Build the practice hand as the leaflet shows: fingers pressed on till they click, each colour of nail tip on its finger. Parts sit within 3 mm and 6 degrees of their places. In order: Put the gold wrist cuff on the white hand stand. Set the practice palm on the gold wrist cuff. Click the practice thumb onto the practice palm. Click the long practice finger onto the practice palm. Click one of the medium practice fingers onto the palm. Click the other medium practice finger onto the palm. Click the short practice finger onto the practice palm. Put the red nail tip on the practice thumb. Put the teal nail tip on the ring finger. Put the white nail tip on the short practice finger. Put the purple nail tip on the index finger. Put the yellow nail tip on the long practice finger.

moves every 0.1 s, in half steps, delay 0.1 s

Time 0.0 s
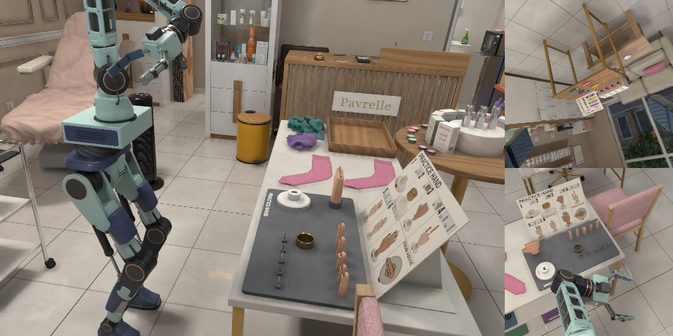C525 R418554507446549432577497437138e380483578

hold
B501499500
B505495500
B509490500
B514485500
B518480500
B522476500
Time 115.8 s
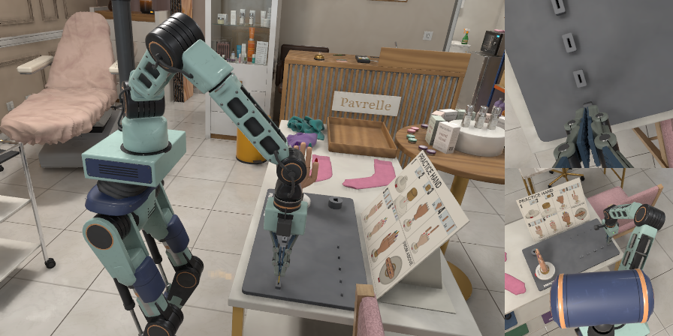C525 R526653440501600499598499482001e463524451

R521442578500526500500
R526442597500532500500
R526444604502540501500e518454560
R528446605502544501500e518460560
R527444602502546501500e516462563
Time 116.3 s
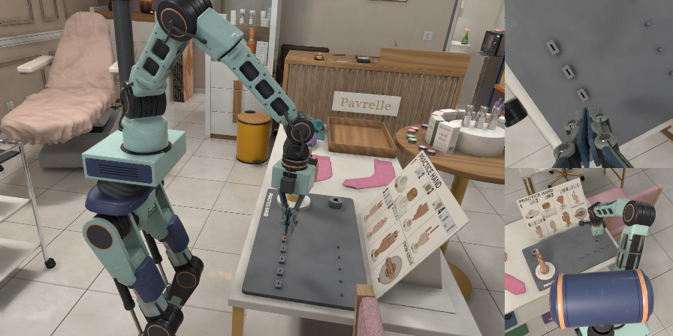C525 R532637464501600498589498454001e466510465

R526444604502548501500e515464565
R526444604502550501500
R528444605502552501500
R529444603502554501500
R529444603503554499500
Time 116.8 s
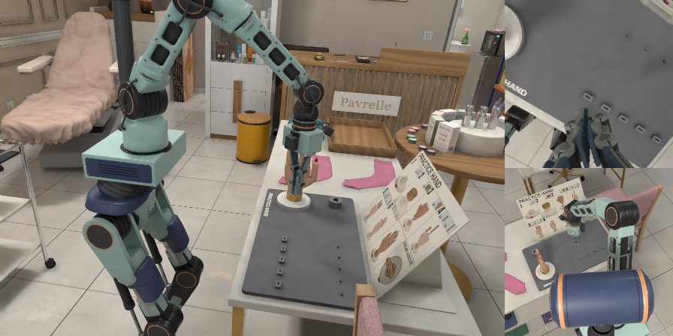C525 R541620495500600499554499416001e470499487

R528444605501552498500
R528444605500550500500
R528444605500548500500
R527446602500546500500
R526444604502544501500e515502541
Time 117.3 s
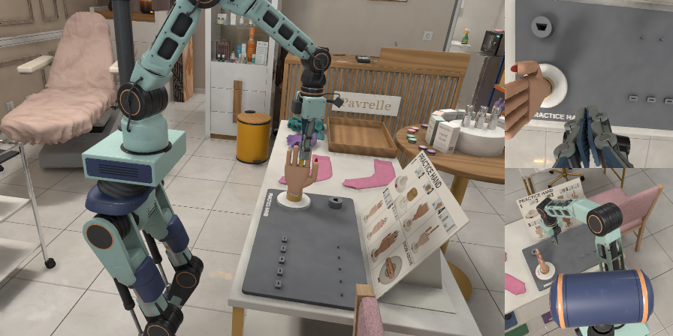C525 R548606521501600499515499401001e472495500

R527446602502538501500e519506539
R526452597501532498500e521508538
R523464586501524498500
R514494550500516500500
R506520517500508500500
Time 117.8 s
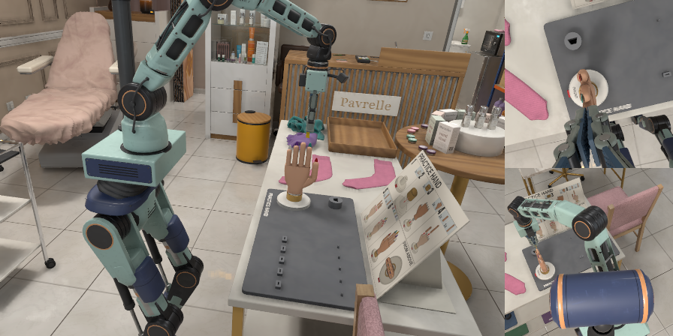C525 R554595546500600499484499401001e478498513

R502522501
hold
hold
hold
hold
R496500500
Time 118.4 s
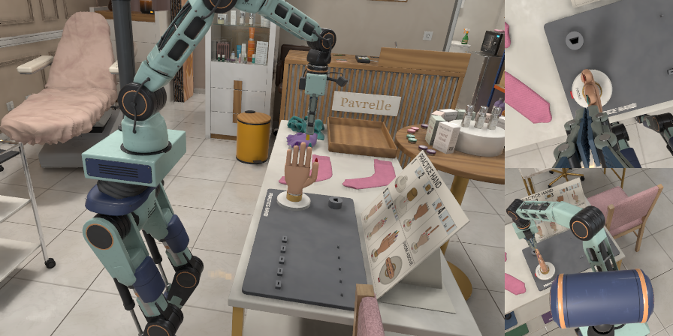C525 R554598547501600499482499402001e479498513

R491502499
R488502500
R489504503
R492506502
R493508500
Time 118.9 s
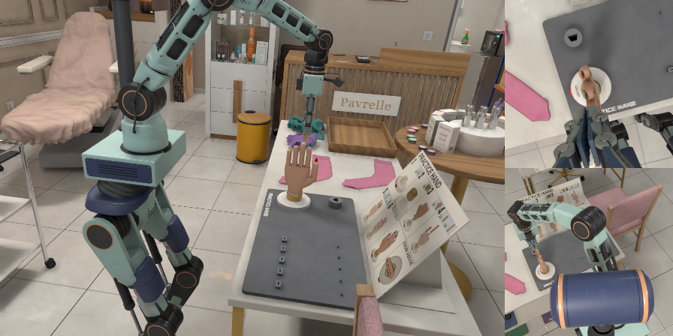C525 R552598547501600499483499402001e477497513

R496510500
R497510501
R500512500
R500512500
R500512500
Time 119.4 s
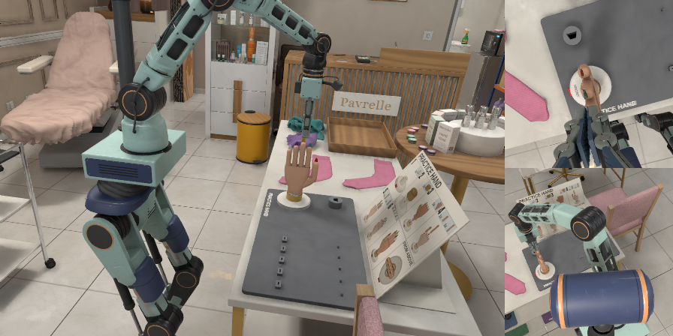C525 R551601547501600499483499402001e477497513

R500510500
R502510501
R500512500
R500512500
R500510500
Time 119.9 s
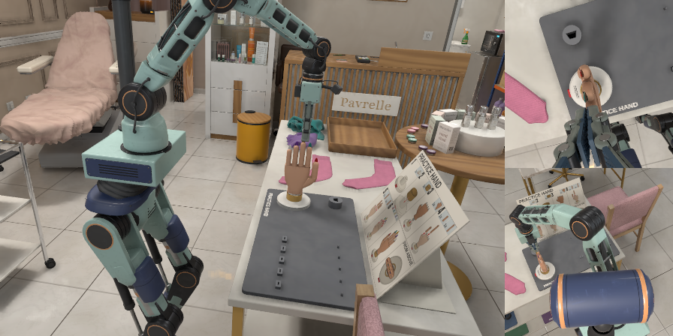C525 R551604547501600499483499402001e478498513

R500500500
hold
hold
hold
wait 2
R500500500500500500534
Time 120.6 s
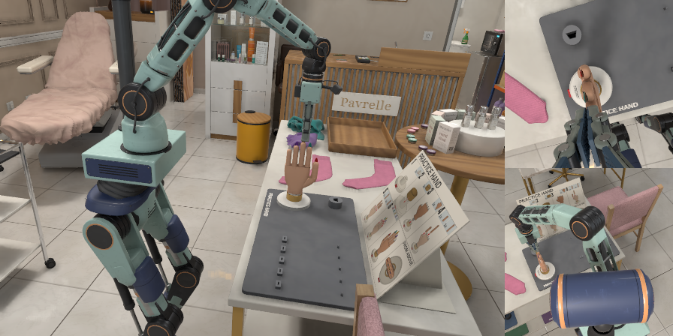C525 R551604547501600499483499402001e478498513

hold
hold
hold
hold
hold
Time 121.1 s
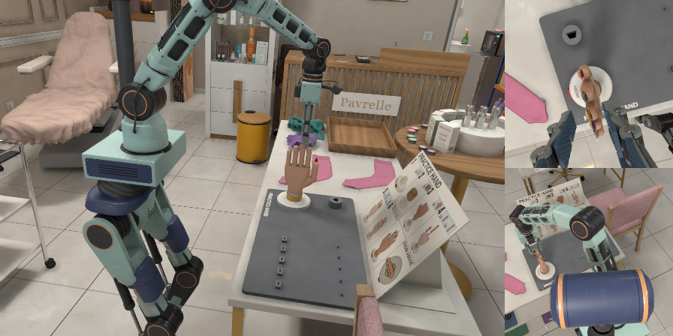C525 R551604547501600499483499402040e478498513

hold
hold
R500482500501500498500
R497458501501500494500
R488432497506502478500
R475418495509502461500
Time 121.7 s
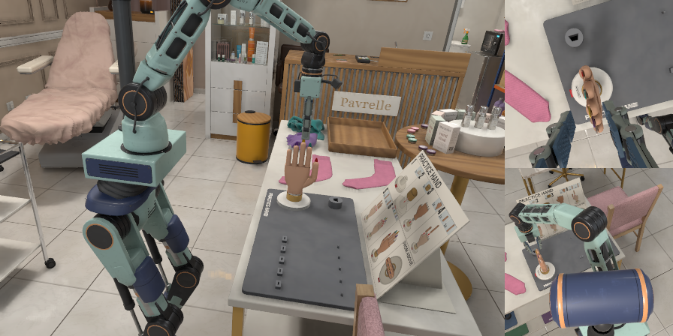C525 R551598547505600500483501402040e476496513

R455424490511500453500
R442442489510500455500
R448464485506500466500
R464480490504500481500
R484492495
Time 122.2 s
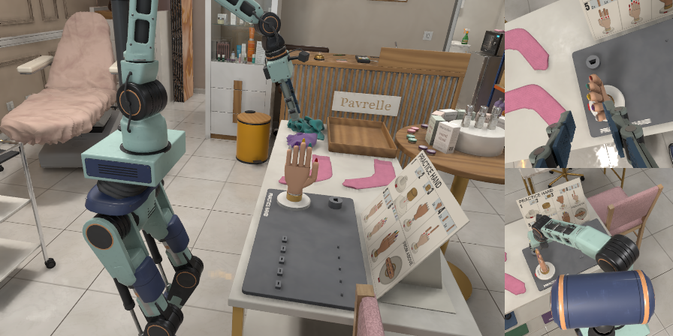C525 R539582544541591508486515402040e435482520

R497496498500500500500
hold
hold
hold
hold
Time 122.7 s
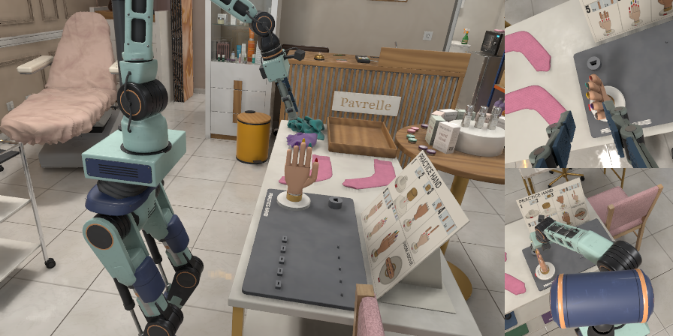C525 R538581544542590509486516402040e430481522

hold
hold
hold
hold
hold
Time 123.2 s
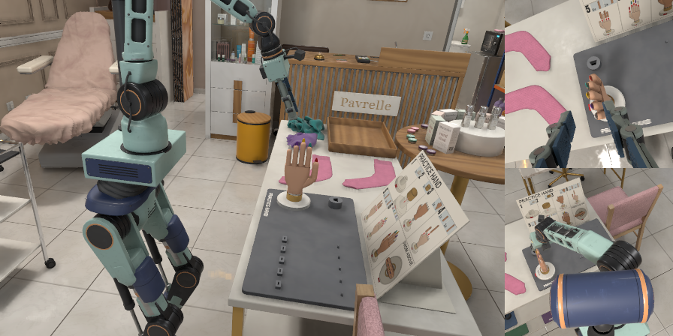C525 R538581544542590509486516402040e430481522

done
